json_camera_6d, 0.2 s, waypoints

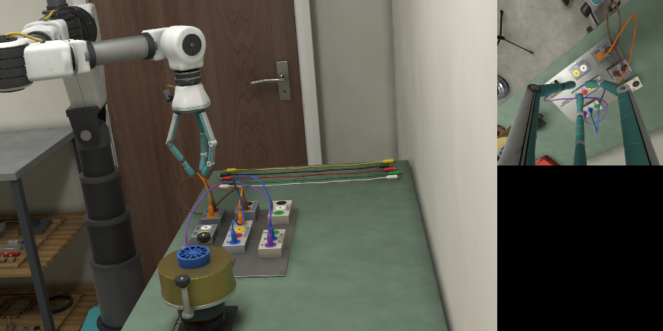R -114 11 1560, 10 95 30, 96 -17 23, 22, tips 0 -17 200, 15 9 200, -15 8 200. Base. Camera 664, -11 -94 -31
{"arm": {"position": [-0.114, 0.011, 1.560], "rotation": [-0.264, -0.265, 0.927, 0.960, -0.167, 0.226], "gripper": 0.022, "thumb": [0.000, -0.017, 0.200], "index": [0.015, 0.009, 0.200], "middle": [-0.015, 0.008, 0.200]}, "base": [0.000, 0.000, 0.000]}

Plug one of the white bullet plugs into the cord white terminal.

{"arm": {"position": [-0.095, 0.001, 1.641], "rotation": [-0.189, -0.290, 0.938, 0.982, -0.046, 0.184], "gripper": 0.022, "thumb": [0.000, -0.017, 0.200], "index": [0.016, 0.009, 0.200], "middle": [-0.015, 0.009, 0.200]}, "base": [0.000, 0.000, 0.000]}
